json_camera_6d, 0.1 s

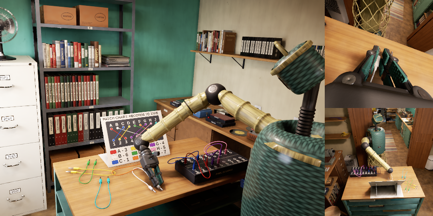R -23 378 1375, 40 80 -45, -83 10 -56, 12. Camera 1575, 5 -96 -26
{"arm": {"position": [-0.023, 0.378, 1.375], "rotation": [0.399, -0.591, -0.701, -0.825, 0.101, -0.555], "gripper": 0.012}}

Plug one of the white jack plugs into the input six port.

{"arm": {"position": [-0.023, 0.376, 1.374], "rotation": [0.401, -0.590, -0.701, -0.825, 0.099, -0.556], "gripper": 0.000}}
